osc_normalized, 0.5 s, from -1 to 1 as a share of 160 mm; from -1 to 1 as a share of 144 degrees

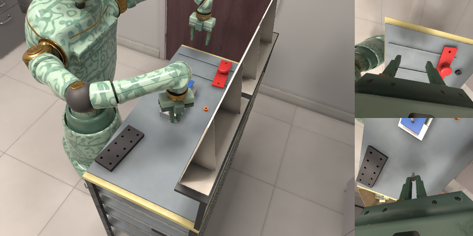R 591 -185 163, -1 0 -100, 76 65 0, 12. L 484 332 129, -1 -1 -100, 100 -1 -1, 65. Base. Camera 845 -808 984, -23 59 -77, 91 41 4

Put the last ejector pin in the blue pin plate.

[-0.129, 0.687, -0.125, 0.001, 0.000, 0.012, 0.84, 0.000, 0.000, 0.000, 0.000, 0.000, 0.000, -0.19, 0.000, 0.000, 0.000]
